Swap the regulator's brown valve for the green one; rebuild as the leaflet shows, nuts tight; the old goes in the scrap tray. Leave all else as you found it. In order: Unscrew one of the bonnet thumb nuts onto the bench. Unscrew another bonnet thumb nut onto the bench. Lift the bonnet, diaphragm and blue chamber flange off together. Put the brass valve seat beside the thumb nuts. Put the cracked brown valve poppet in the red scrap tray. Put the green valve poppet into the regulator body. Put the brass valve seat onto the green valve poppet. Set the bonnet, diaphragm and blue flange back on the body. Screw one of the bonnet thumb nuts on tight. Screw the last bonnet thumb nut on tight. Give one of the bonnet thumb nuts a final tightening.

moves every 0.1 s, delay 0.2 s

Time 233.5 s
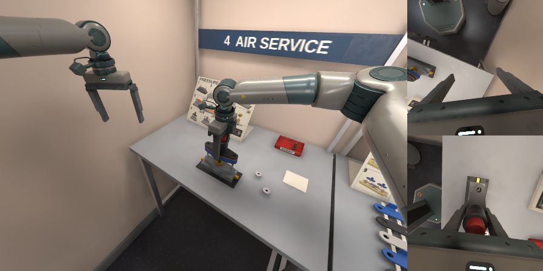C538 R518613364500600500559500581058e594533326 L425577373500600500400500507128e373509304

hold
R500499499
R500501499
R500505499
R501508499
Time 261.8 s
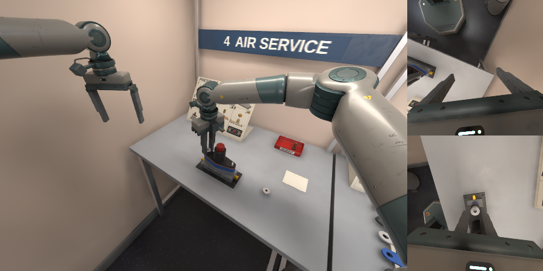C538 R505617373500600500586500551026e577534331 L424577373500600500400500507128e373509304

R500499499500573500500
R500499499500573500500
R500499499500573500500e490485497
R500499499500573500500
R500499499500574500500
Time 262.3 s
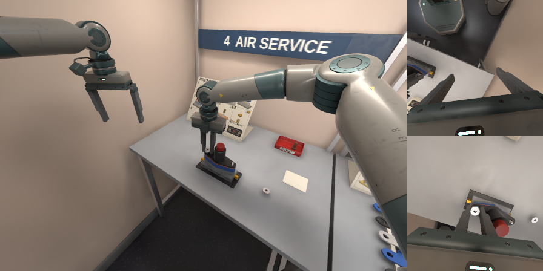C538 R505617373500600500586500449026e575528330 L424577373500600500400500507128e373509304

R500499499500570500500
R500499499500532500500
R500499499500484500510
R500499499500447500508
R501500499500432500500
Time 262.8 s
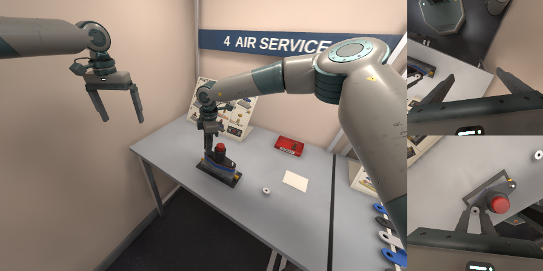C538 R505617373500600500520500402028e572521328 L424577373500600500400500507128e373509304

R502499499500428500500
R502499498500427500500
R502499498501427500500e505515504
R501500499501427500500
R501499499500427500500
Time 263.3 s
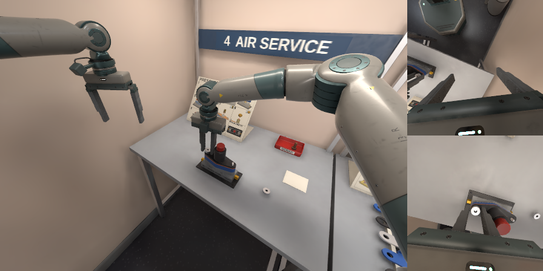C538 R505617373500600500593500462034e575528329 L425577373500600500400500507128e373509304

R500499499500427500500
R501499499500427500500
R501499499500427500500
R501499499500427500500e502513502
R501499499500427500500
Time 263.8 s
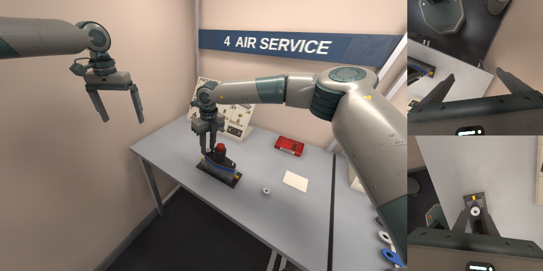C538 R505618373500600500578500563034e578534331 L425577373500600500400500507128e373509304

R501500499500427500500
R501499499500427500500
R501499499500427500500e500511502
R501499498500427500500
R501499498500427500500
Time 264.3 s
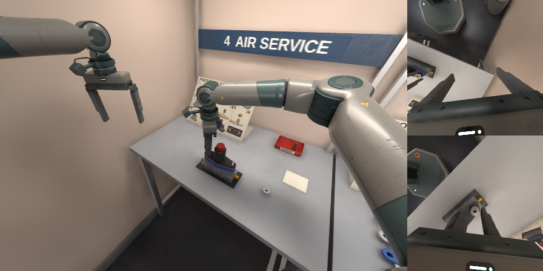C538 R505617373500600500482500598034e579538331 L425577373500600500400500507128e373509304

R501499498500427500500
R501499499500427500500e499507501
R501500499501427500500
R501499499501427500500
R501499499500426500500
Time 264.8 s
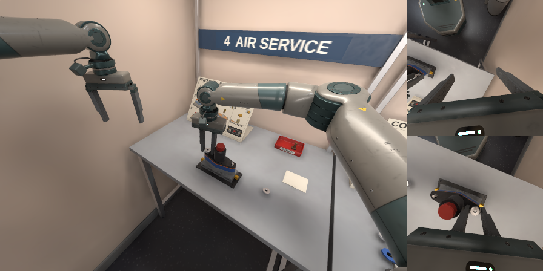C538 R505618373500600500405500532034e580542332 L425577373500600500400500507128e373509304

R501499499500430499500
R501499499500465500500
R500499499500511500466
R501499498500548500500e497495500
R501499498500566500500
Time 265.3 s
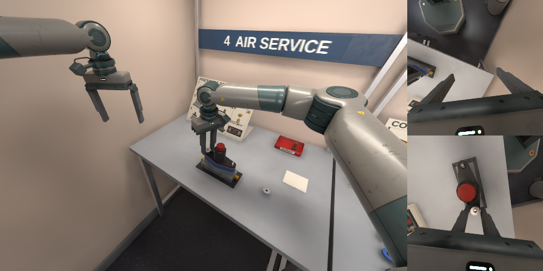C538 R505617373500600500413500450032e580545332 L425577373500600500400500507128e373509304

R500499498500572500500
R500499498500573500500
R500499498500573500500
R500499498500573500500
R500499498500573500500e496491499
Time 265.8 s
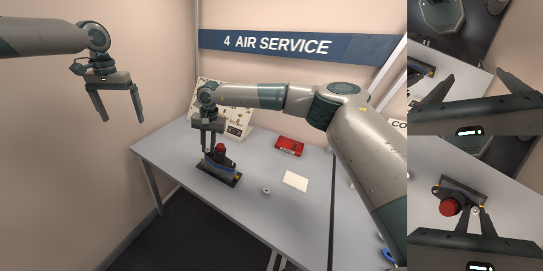C538 R505617373500600500409500541027e580542332 L424577373500600500400500507128e373509304

R500499498500573500500
R500499498500573501500
R500499499500573501500
R500499499500573501500
R500499499500573501500e495490499
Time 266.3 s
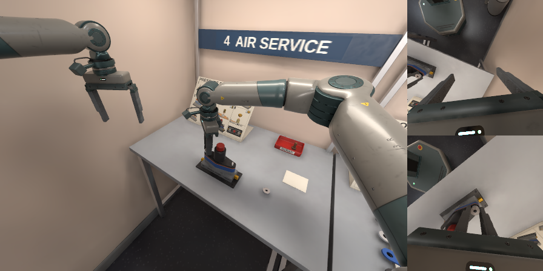C538 R505617373500600500492500600027e579538331 L424577373500600500400500507128e373509304

R500499499500574501500
R500499499500574501500
R500499499500573501500
R500499499500573501500
R500499499500573501500
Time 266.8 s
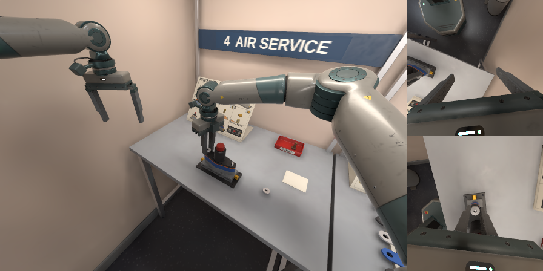C538 R505618373500600500584500554027e578534331 L424577373500600500400500507128e373509304

R500499499500573501500
R500499499500573501500e492487498
R500499499500573501500
R500499499500573500500
R500499499500574500500
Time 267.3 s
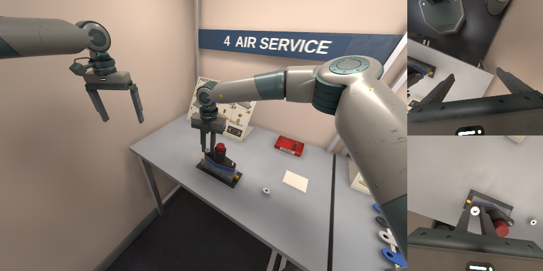C538 R505618373500600500588500453027e576529330 L424577373500600500400500507128e373509304

R501499499500575500500
R501499499500559500500
R501499499500535500500
hold
hold
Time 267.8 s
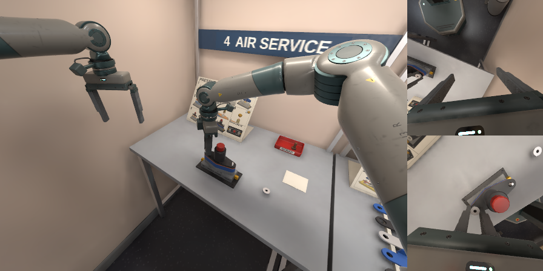C538 R505618373500600500509500400027e572522328 L424577373500600500400500507128e373509304

hold
hold
R501499499501500500510
R501499499501500500507
hold
hold
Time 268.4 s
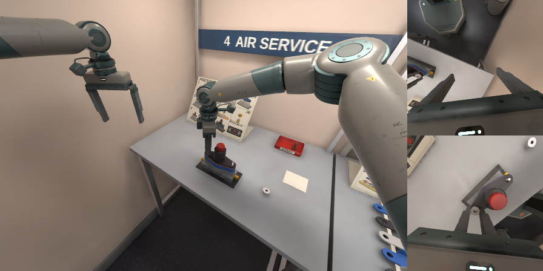C538 R505618373500600500501500400029e572521328 L425577373500600500400500507128e373509304

R501496499
R501487499
R500476497500496500500
R497464493500483500500
R493460484500469500500
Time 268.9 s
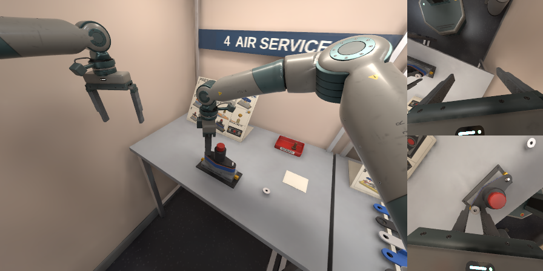C538 R505616373500600501502501400034e572520327 L425577373500600500400500507128e373509304

R485468471500457500500
R483483459500451500512
R489498447500448500500
R503509443500447500500e518502498
R524517444499447500500
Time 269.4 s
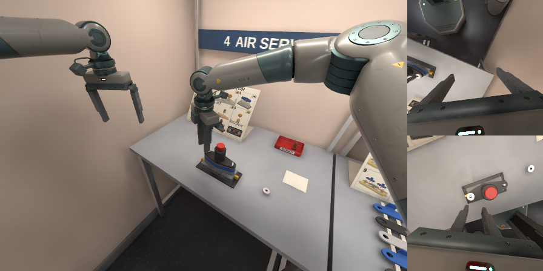C538 R500604363500600501551501414046e574515325 L425577373500600500400500507128e373509304

R543522450499447500500
R558525460499447500500
R566527469499447500500
R571527477499448500500e568527483
R572526483500448499500e567527478
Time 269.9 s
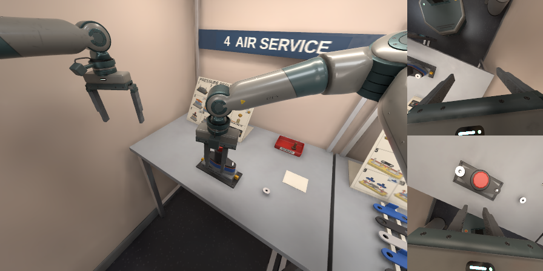C538 R514612343500600501597500475046e590517323 L425577373500600500400500507128e373509305

R573525488500447499500e567527473
R574525491500447499500e564528469
R574524494500447499500e561526465
R568522495500447499500e554524465
R556518496500447499500e541519470
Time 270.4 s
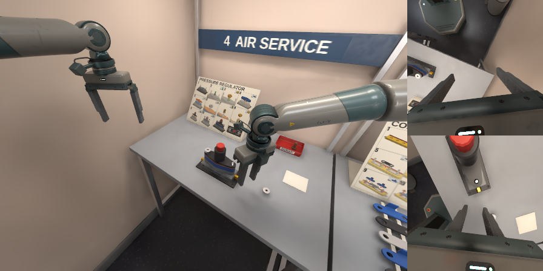C538 R544623337500600501587500550046e618528313 L424577373500600500400500507128e373509304

R540513497500452499500
R523507498500467499500
hold
hold
hold
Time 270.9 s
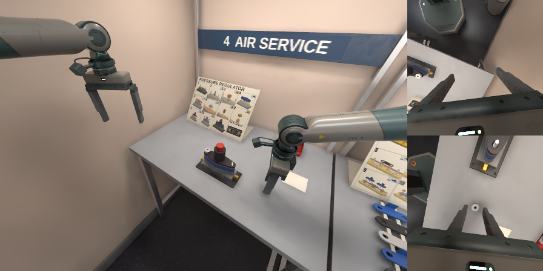C538 R563630336500600500539500592046e635536300 L424577373500600500400500507128e372509305

hold
R500499499500500500500
hold
R500501499
R500508499
R500515499
R500521499
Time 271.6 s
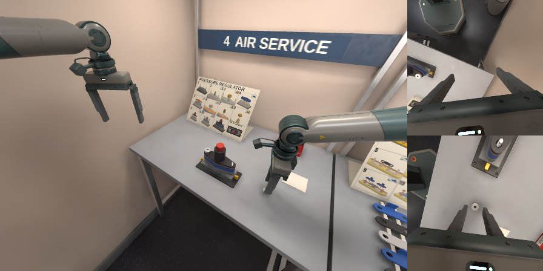C538 R563630336500600500537500593046e636536300 L424577373500600500400500507128e373509305

R500521499
R500517499
R500511499
hold
hold
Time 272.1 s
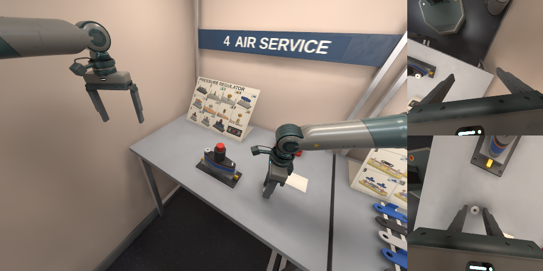C538 R563638336500600500537500593046e635541302 L424577373500600500400500507128e373509305

hold
R500500499500500500460
R500499499500500500460
R500499499500500500460
R500499499500500500490
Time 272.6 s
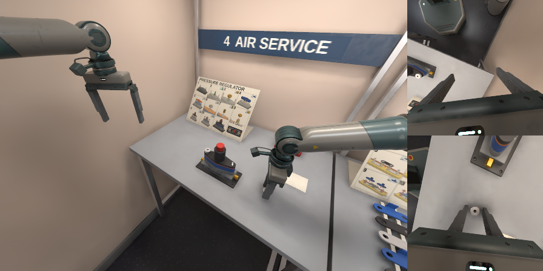C538 R563639336500600500537500593029e635542302 L424577373500600500400500507128e373509305

R500496499500500500490
R500487499500500500490
R500477499e500486497
R500469499e501482495
R500469498e502482494
R500478499
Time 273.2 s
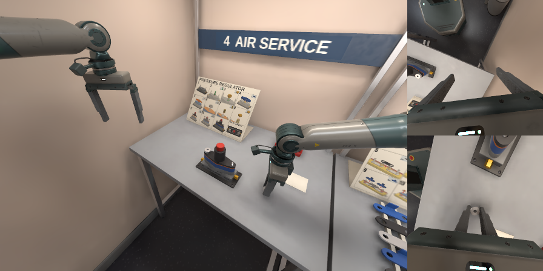C538 R563636336500600500537500593027e636540301 L424577373500600500400500507128e373509304

hold
R500496499
hold
hold
hold
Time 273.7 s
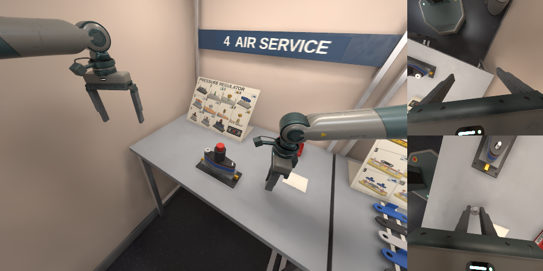C538 R563628336500600500537500593027e636535300 L424577373500600500400500507128e373509305

hold
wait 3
R492495504500478500500
R485490508500456500500
R478486512500439500500e482496517
R476485513500434500500e479494518
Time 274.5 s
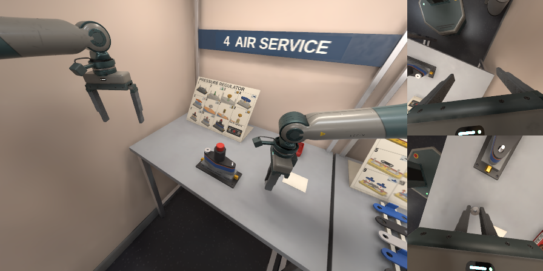C538 R562627337500600500525500597027e635535300 L424577373500600500400500507128e373509305

R474484513500433500500e479495518
R474483514501432500500e477495518
R474483514501432500500
R474483514501432500500
R474484514500432500500
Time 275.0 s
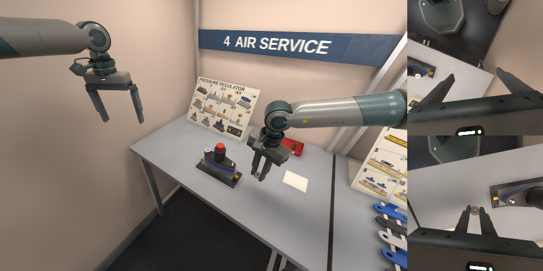C538 R551621343500600500435500576027e627533307 L424577373500600500400500507128e373509305

R474484514500432500500e476500517
R473485514500432500500e475500517
R473486514501432500500e476501516
R473487515501434500500e474504517
R473490514501440500500e475505516
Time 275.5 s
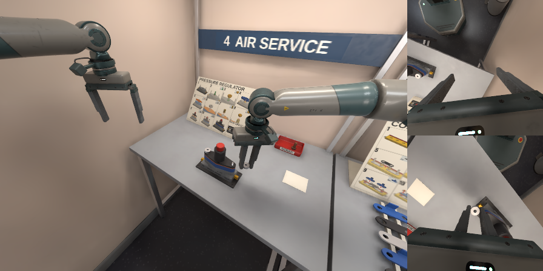C538 R540614349500600500401500486027e618533314 L424577373500600500400500507128e373509304

R479497512500458500500e478506514
R485504508
R492506504
hold
hold
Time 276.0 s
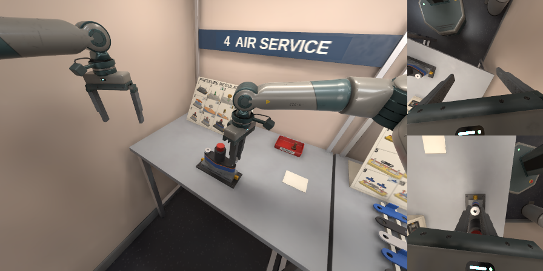C538 R531613355500600500430500429027e609534320 L424577373500600500400500507128e373509304

hold
R500501498501499500500
R500503498
R500507498
R500509499
R501507499
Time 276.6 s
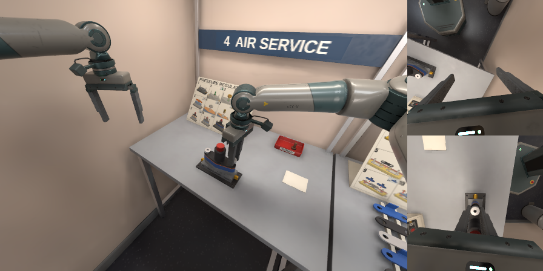C538 R530614355500600500431500428027e608535321 L424577373500600500400500507128e373509304

R501504499
hold
hold
R501501499500524500500
R501501499500548501500e498496500
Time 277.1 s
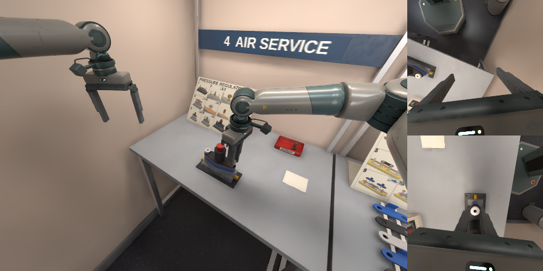C538 R530617355500600500431500428027e608537321 L424577373500600500400500507128e373509305

R501501499500565501500
R501501499500571501500
R501501498499573501500e495492500
R501501498499574501500
R501501498500574501500
